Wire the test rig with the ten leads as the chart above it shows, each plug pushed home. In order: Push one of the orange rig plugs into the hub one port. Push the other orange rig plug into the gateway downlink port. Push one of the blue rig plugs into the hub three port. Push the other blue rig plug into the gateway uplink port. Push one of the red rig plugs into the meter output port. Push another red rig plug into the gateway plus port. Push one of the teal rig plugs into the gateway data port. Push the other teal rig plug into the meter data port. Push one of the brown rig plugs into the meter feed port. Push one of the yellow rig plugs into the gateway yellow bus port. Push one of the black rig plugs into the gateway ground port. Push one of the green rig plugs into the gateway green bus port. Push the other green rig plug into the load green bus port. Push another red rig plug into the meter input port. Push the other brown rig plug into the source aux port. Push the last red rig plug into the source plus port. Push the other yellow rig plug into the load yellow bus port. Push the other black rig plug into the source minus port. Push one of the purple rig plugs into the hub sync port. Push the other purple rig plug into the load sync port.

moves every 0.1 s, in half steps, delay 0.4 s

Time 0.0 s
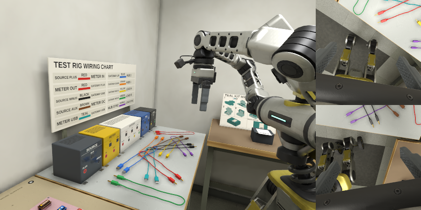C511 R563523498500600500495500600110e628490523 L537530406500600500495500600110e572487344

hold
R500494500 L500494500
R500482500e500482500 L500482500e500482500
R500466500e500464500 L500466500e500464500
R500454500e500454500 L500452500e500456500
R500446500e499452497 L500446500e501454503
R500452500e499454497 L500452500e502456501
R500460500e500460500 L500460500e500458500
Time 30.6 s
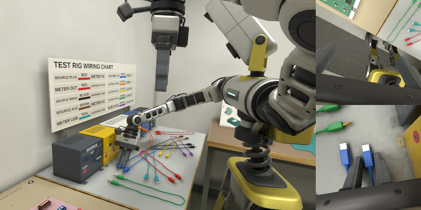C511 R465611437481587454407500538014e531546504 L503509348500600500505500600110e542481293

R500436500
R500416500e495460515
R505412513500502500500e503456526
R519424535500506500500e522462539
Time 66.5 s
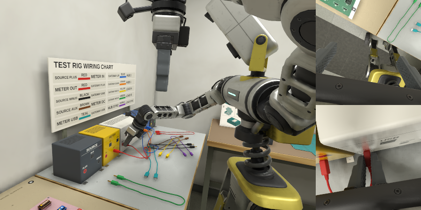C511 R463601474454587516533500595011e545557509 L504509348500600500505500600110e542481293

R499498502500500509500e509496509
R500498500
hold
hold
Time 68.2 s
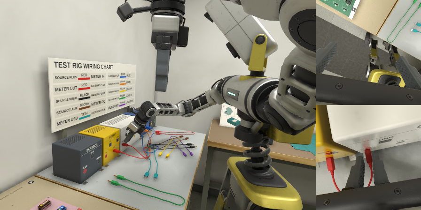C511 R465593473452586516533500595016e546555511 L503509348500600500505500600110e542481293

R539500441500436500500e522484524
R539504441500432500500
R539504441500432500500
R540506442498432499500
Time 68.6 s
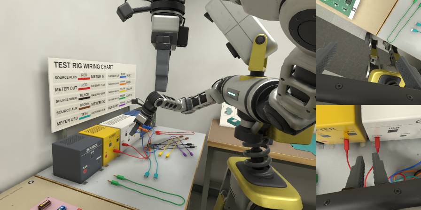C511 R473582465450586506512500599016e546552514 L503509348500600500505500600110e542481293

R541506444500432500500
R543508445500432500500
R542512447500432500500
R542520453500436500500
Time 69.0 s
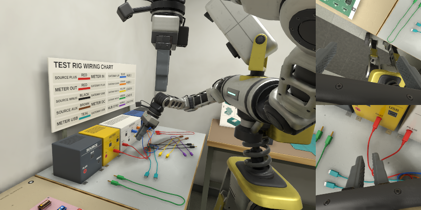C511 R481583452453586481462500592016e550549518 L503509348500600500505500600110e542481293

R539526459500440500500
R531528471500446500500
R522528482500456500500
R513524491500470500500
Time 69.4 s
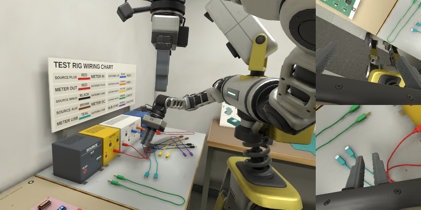C511 R491585440468586460422500562016e551548519 L503509348500600500505500600110e542481293

R509516495500480500500
R505508498500490500500
hold
hold
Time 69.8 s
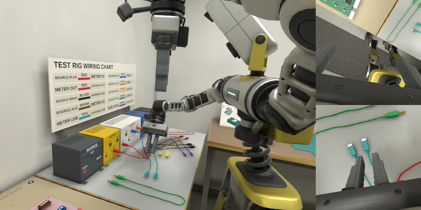C511 R497591434485586452405500530016e550549518 L503509348500600500505500600110e542481293

hold
R496520489500500500507
R494540480502500501500
R493554472
R492556470
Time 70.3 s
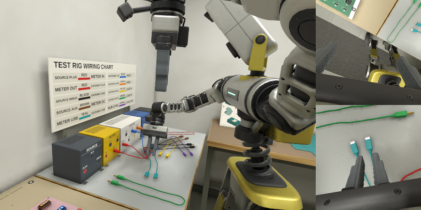C511 R498593434488586451403500523016e550550517 L503509348500600500505500600110e542481293

R493550472501500498500
R495540478
R496528485
R496518489
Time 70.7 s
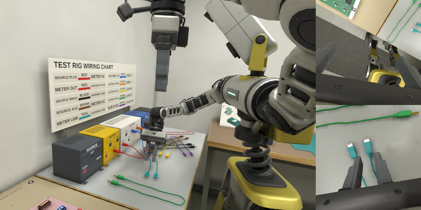C511 R496602430488586451403500523023e548556512 L503509348500600500505500600110e542481293

R498510495
hold
hold
R500500500500500500477
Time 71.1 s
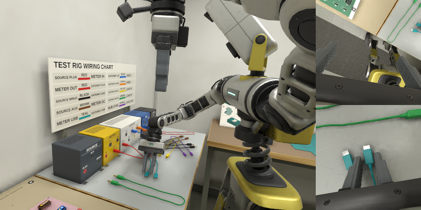C511 R495609425489587451403500523023e547559508 L503509348500600500505500600110e542481293

hold
hold
hold
R500496500
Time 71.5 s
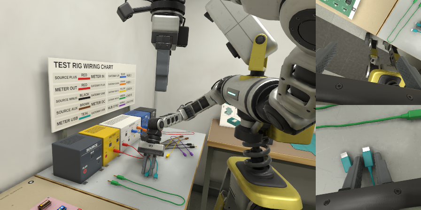C511 R495611425488587452403500523023e546560508 L503509348500600500505500600110e542481293

R500476500
R500452500
R500430500
R500416504500502500500
R499420517500510500500
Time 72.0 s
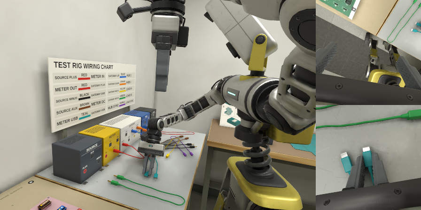C511 R495610424489587452403500523015e546560508 L503509348500600500505500600110e542481293

R498436532500520500500
R497464545500538500500
R497488549500556500500
R496500551500564500500
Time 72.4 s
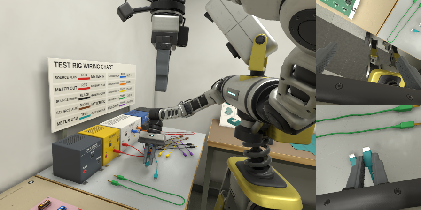C511 R495596425488587452403500524015e544555510 L503509348500600500505500600110e542481293

R494502550500564500500
R495504553500564500500
R497502554500564500500e524496515
R497502554500564500500
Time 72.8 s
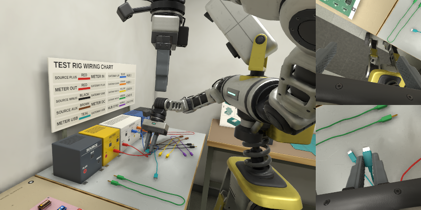C511 R495587434475587457413500550015e549551516 L503509348500600500505500600110e542481293

R499502555500564500500
R499502555500564500500
R499502555500564500500
R499502555500564500500
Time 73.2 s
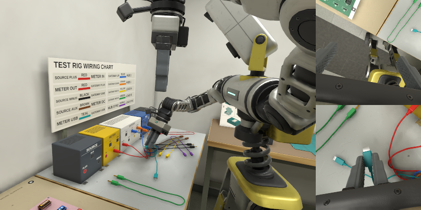C511 R494588445458587473446500584015e555550520 L503509348500600500505500600110e542481293

R494502555500562500500
R483504560500552500500
R469504563500538500500
R445504561500520500500
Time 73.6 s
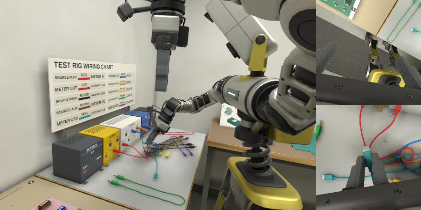C511 R493588457450587496492500600015e558552520 L503509348500600500505500600110e542481293

R425504551
R423502537500500500500e473492492
R434502524e470494488
R450500517
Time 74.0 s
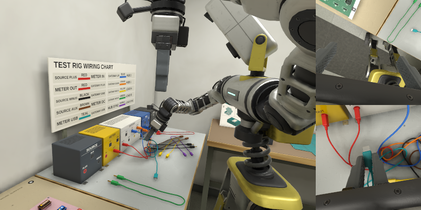C511 R490589470452587515530500595015e558553519 L503509348500600500505500600110e542481293

R466500511
R484500506
hold
hold
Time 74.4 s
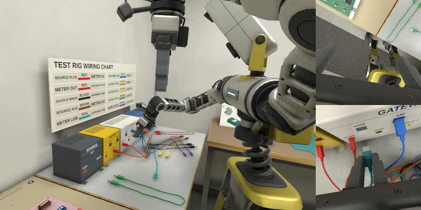C511 R474590479453587517533500594015e553552518 L503509348500600500505500600110e542481293

R500500500
hold
R497500501
R494500499499500497500
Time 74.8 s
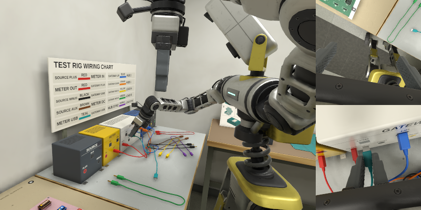C511 R470590480453587517533500594015e551552517 L503509348500600500505500600110e542481293

R491500500
R492500503
R494500504
R495500502
R495500502
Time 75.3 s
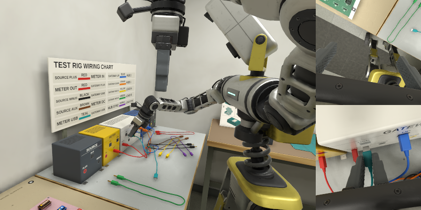C511 R469590480454587516533500595015e550552516 L503509348500600500505500600110e542481293

R495500502
R492500503
R492500503
R492500503
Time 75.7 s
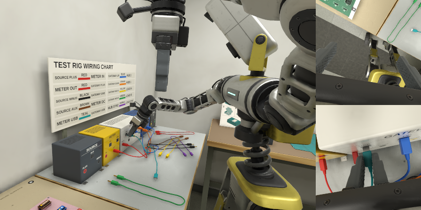C511 R467590481454587516533500595015e549552516 L504509348500600500505500600110e542481293

R489500504
hold
R500502500500500500500
hold
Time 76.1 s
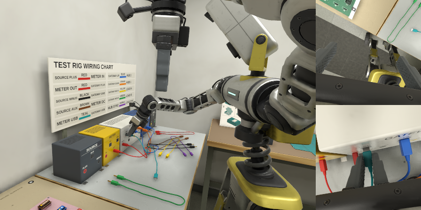C511 R467590481455588516533500595015e549552515 L504509348500600500505500600110e542481293

hold
hold
hold
hold
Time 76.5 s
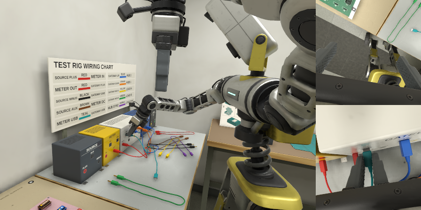C511 R467590481455588516533500594015e549552515 L503509348500600500505500600110e542481293

R488500503499500502500
R477500507
R472500509
R472500509
R476500509
R479500508
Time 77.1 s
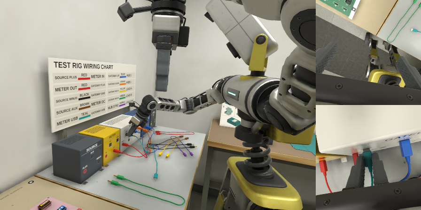C511 R466590481455588516533500594015e549552515 L504509348500600500505500600110e542481293

R489500504
R500500500
R503498499
R501498498
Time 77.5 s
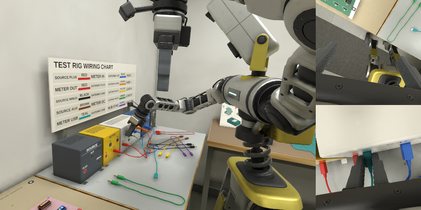C511 R465590482456589515533500595015e547552514 L504509348500600500505500600110e542481293

R501498498
hold
R501498498500500500510
R501498498500500500505
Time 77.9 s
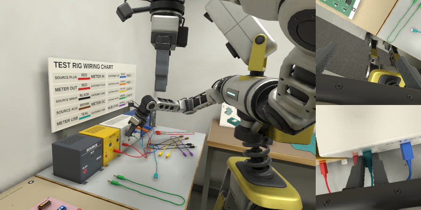C511 R465590482454587516533500595015e548552515 L503509348500600500505500600110e542481293

R503496499
R509478495
R517462488
R530464468500490500500
R541478451500474500500
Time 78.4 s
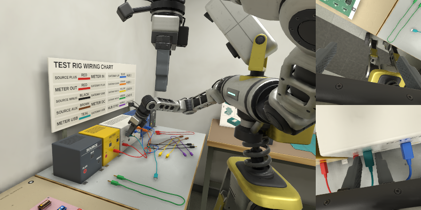C511 R466590481454587516533500595020e548552515 L503509348500600500505500600110e542481293

R543492441500456500500
R542500438500440500500
R542504438500434500500
R543504436500434500500
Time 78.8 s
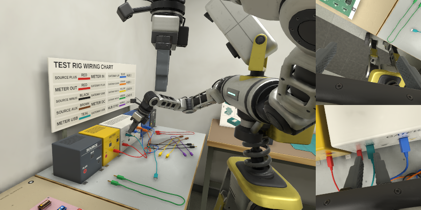C511 R469583478453587514530500595020e549551516 L503509348500600500505500600110e542481293

R544504434498434499500
R545504437498432499500
R547504438500432500500
R548504439500432500500
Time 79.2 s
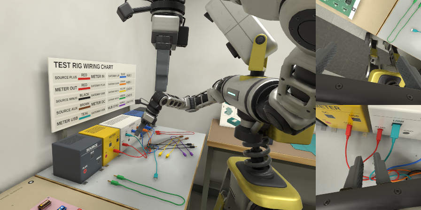C511 R479583465451587495490500599020e553549520 L503509348500600500505500600110e542481293

R548506439500434500500
R548510441499434502500
R547516447498434499500
R544524454498438499500
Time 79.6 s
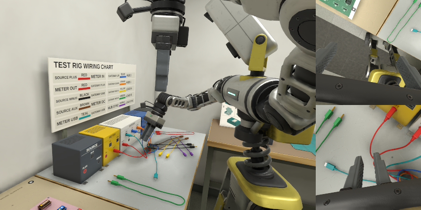C511 R489583451460587471442500582020e556548521 L503509348500600500505500600110e542481293

R536528466500448500500
R527530480500460500500
R518526491500470500500
R509520495500480500500
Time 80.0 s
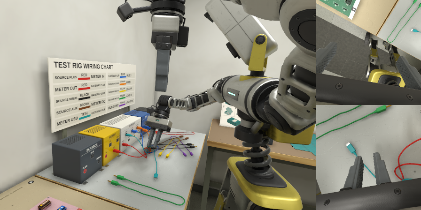C511 R499586438479587455410501544020e554549520 L503509348500600500505500600110e542481293

R504510497500490500500e496496500
hold
hold
hold
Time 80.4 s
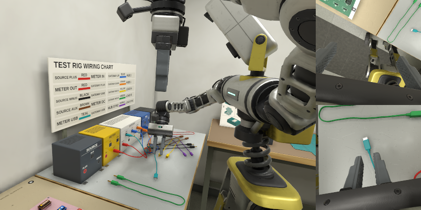C511 R506592433494587450401501513020e552552517 L503509348500600500505500600110e542481293

R498520490500500500503
R497540479
R497552472
R497556470501500503500
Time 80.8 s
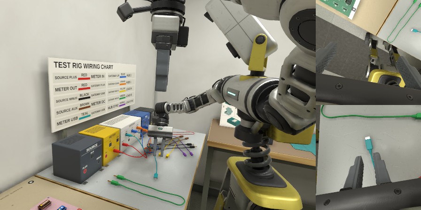C511 R506593432496587450400501509020e551551517 L503509348500600500505500600110e542481293

R497550472
R498540477
R499528484
R499518488
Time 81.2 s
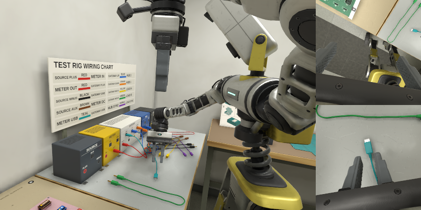C511 R506600429496587450400501509023e550555514 L503509348500600500505500600110e542481293

R498508495
hold
hold
hold
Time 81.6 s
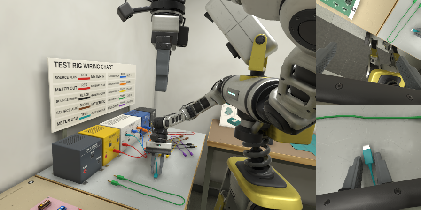C511 R505609424496587450400500509023e550560510 L503509348500600500505500600110e542481293

R500500500500500500477
hold
hold
hold
R500486500
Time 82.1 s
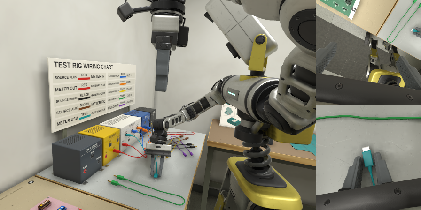C511 R505610423495587450400500509023e549561509 L503509348500600500505500600110e542481293

R500464500
R500438500
R503418499
R495416506500508500500
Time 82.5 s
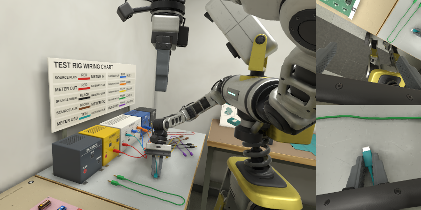C511 R505610423496587450400500509015e549561509 L503509348500600500505500600110e542481293

R487430518498520499500
R479454526498538499500
R476480528500554500500
R478496529500562500500
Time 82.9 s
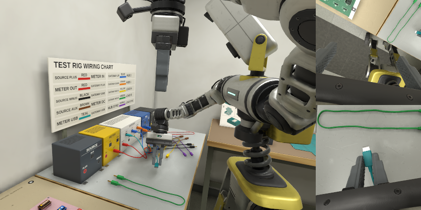C511 R505596423495587450400499509015e547557510 L503509348500600500505500600110e542481293

R477500531500566500500
R477502531500568500500
R476502533500566500500
R478502532500566500500
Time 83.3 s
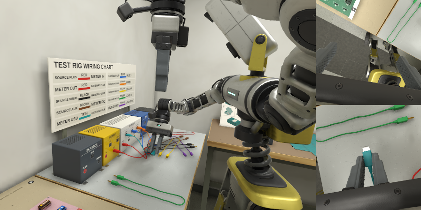C511 R500587429479587454409500541015e548553514 L503509348500600500505500600110e542481293

R478502534500566500500
R478502534498566499500
R478502534498568499500
R478504532500568500500
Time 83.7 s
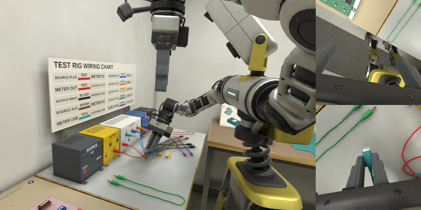C511 R495588436460587470439500579015e551556514 L503509348500600500505500600110e542481293

R478502532500566500500
R474502532500562500500
R468502536501554498500e474508470
R448502540500538500500e476494485
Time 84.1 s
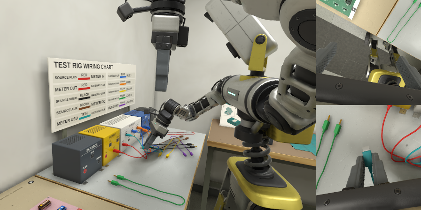C511 R490588443450586492486501599015e550561509 L503509348500600500505500600110e542481293

R424504544500518500500
R417504541
R424502531
R440500520
